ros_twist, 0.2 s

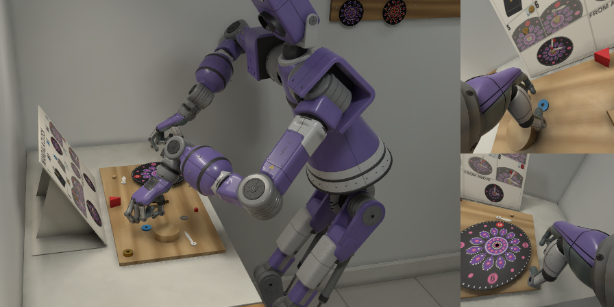R 384 -329 60, 9 19 -98, 91 -41 0, 35, tips 16 13 111, 15 81 112, 6 44 74, -10 40 66. L 516 78 35, 0 0 -100, -94 -34 0, 22, tips 17 -21 107, 17 -72 108, 6 -43 74, -10 -40 66. Base. Camera 727 1611 921, -26 -88 -40, -96 27 3

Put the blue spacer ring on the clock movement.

right_twist: {linear: {x: 0.000, y: 0.000, z: 0.000}, angular: {x: 0.00, y: 0.00, z: 0.00}}
right_gripper: {position: 0.034}
right_thumb: {thumb_x: 0.000, thumb_y: 0.000, thumb_z: 0.000}
right_index: {index_x: 0.000, index_y: 0.000, index_z: 0.000}
right_middle: {middle_x: 0.000, middle_y: 0.000, middle_z: 0.000}
right_ring: {ring_x: 0.000, ring_y: 0.000, ring_z: 0.000}
left_twist: {linear: {x: 0.000, y: 0.001, z: -0.010}, angular: {x: 0.00, y: 0.00, z: 0.00}}
left_gripper: {position: 0.022}
left_thumb: {thumb_x: 0.000, thumb_y: 0.000, thumb_z: 0.000}
left_index: {index_x: 0.000, index_y: 0.000, index_z: 0.000}
left_middle: {middle_x: 0.000, middle_y: 0.000, middle_z: 0.000}
left_ring: {ring_x: 0.000, ring_y: 0.000, ring_z: 0.000}
cmd_vel: {linear: {x: 0.000, y: 0.000}, angular: {z: 0.00}}
